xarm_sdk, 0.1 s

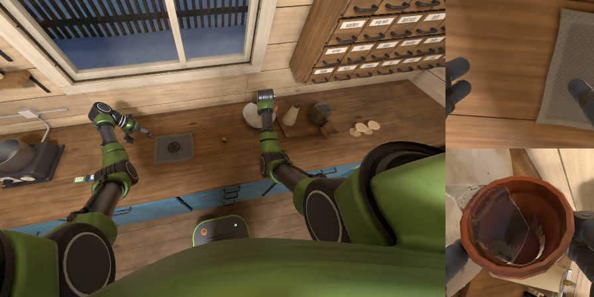R 735 -439 130, 56 -63 -54, 36 -40 84, 56, tips 0 -38 145, 12 37 147, -12 34 147. L 668 364 92, 0 0 -100, 0 -100 0, 90, tips 0 54 146, 12 -53 147, -12 -53 147. Camera 102 -13 812, 49 -10 -86, -19 -98 0
right.set_servo_cartesian([735.4, -438.7, 130.0, 122.7, 0.3, 41.7])
right.set_gripper_position(381)
right.move_thumb(0.0, -37.8, 144.9)
right.move_index(11.5, 37.3, 146.6)
right.move_middle(-11.5, 34.2, 146.5)
left.set_servo_cartesian([667.8, 363.8, 92.3, 179.9, 0.0, -0.1])
left.set_gripper_position(610)
left.move_thumb(0.0, 54.3, 145.7)
left.move_index(11.5, -53.1, 146.6)
left.move_middle(-11.5, -53.3, 146.7)

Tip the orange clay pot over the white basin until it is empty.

right.set_servo_cartesian([736.9, -431.5, 135.2, 116.8, 10.4, 41.2])
right.set_gripper_position(281)
right.move_thumb(0.0, -15.3, 140.1)
right.move_index(11.5, 18.7, 143.6)
right.move_middle(-11.5, 15.7, 142.6)
left.set_servo_cartesian([667.6, 363.9, 92.3, 179.9, 0.0, -0.1])
left.set_gripper_position(606)
left.move_thumb(0.0, 53.9, 145.0)
left.move_index(11.5, -53.4, 146.1)
left.move_middle(-11.5, -53.2, 146.8)
